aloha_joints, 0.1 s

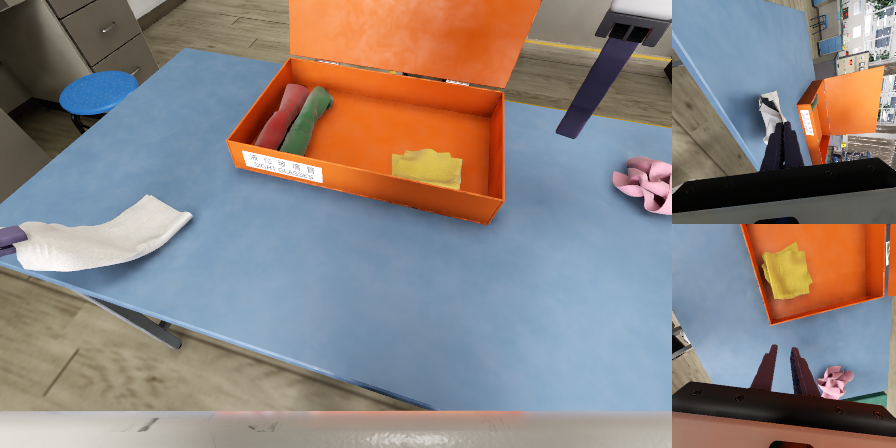R joints 126 46 -117 89 -68 95 -13, 481 -306 209, -3 -8 -100, 77 -64 3, 25. L joints 87 126 -104 122 -37 38 15, 354 411 123, 71 -50 -50, 41 -28 87, 3. Torso joints 302. Base. Head 0 55. Camera 142 0 460, 57 0 -82, 0 -100 0
[1.511, 2.202, -1.807, 2.133, -0.643, 0.667, 0.258, 0.02, 2.206, 0.806, -2.049, 1.557, -1.195, 1.655, -0.231, 0.19, 0.302, 0.000, 0.000, 0.000, -0.001, 0.959]

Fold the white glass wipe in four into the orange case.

[1.333, 2.146, -1.535, 2.182, -0.759, 0.659, 0.529, 0.04, 2.199, 0.815, -2.049, 1.547, -1.226, 1.678, -0.380, 0.22, 0.302, 0.000, 0.000, 0.000, 0.000, 0.959]
